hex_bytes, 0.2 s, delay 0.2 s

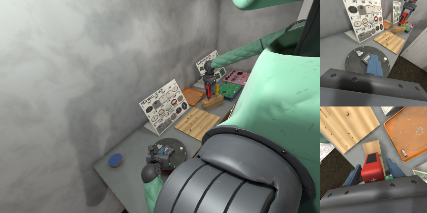R 300 708 1080, 0 100 -2, -42 2 91, 72. L -100 703 520, 19 42 89, 98 0 -21, 0. Base. Camera 888, -10 60 79, 99 16 0

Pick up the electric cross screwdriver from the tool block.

7FC7FD83280080080057D800800800800800800FFF800800800
